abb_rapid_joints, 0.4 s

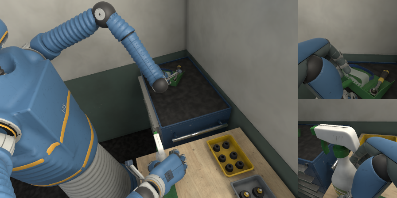R joints 120 53 10 120 112 -20 -153, 532 -255 38, -9 61 -79, 99 14 0, 84, tips 27 20 198, 37 130 200, 7 129 200, -22 131 194. L joints 112 -9 27 85 102 90 13, 706 258 133, 41 45 -79, 37 -88 -31, 62, tips 26 -31 198, 37 -119 199, 7 -119 199, -22 -122 194. Torso joints 451. Camera 493 -647 849, 6 72 -69, 96 -23 -15
T_ROB_R: MoveAbsJ [120.1,53.1,10.0,120.5,112.1,-19.5,-153.4], vmax, fine, tool0;
T_ROB_R: g_MoveTo 84.0;
T_ROB_R: Set_thumb [26.5,19.6,198.3];
T_ROB_R: Set_index [36.8,129.5,199.9];
T_ROB_R: Set_middle [7.2,129.5,199.7];
T_ROB_R: Set_ring [-21.9,130.9,193.7];
T_ROB_L: MoveAbsJ [112.1,-8.8,27.4,85.1,101.6,90.4,12.9], vmax, fine, tool0;
T_ROB_L: g_MoveTo 62.3;
T_ROB_L: Set_thumb [26.1,-30.7,198.0];
T_ROB_L: Set_index [37.2,-118.6,199.5];
T_ROB_L: Set_middle [7.3,-119.1,199.2];
T_ROB_L: Set_ring [-22.0,-121.8,193.8];
Set_torso [451.0];

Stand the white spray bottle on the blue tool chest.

T_ROB_R: MoveAbsJ [119.9,53.2,10.2,120.4,111.8,-19.5,-153.3], vmax, fine, tool0;
T_ROB_R: g_MoveTo 83.8;
T_ROB_R: Set_thumb [26.7,19.5,198.3];
T_ROB_R: Set_index [36.8,130.0,199.9];
T_ROB_R: Set_middle [7.1,129.6,199.6];
T_ROB_R: Set_ring [-21.9,130.7,193.7];
T_ROB_L: MoveAbsJ [105.5,-6.4,23.3,70.6,113.1,99.1,11.7], vmax, fine, tool0;
T_ROB_L: g_MoveTo 62.8;
T_ROB_L: Set_thumb [25.8,-30.4,197.9];
T_ROB_L: Set_index [37.2,-118.9,199.5];
T_ROB_L: Set_middle [7.3,-119.3,199.3];
T_ROB_L: Set_ring [-22.0,-120.1,194.0];
Set_torso [452.1];
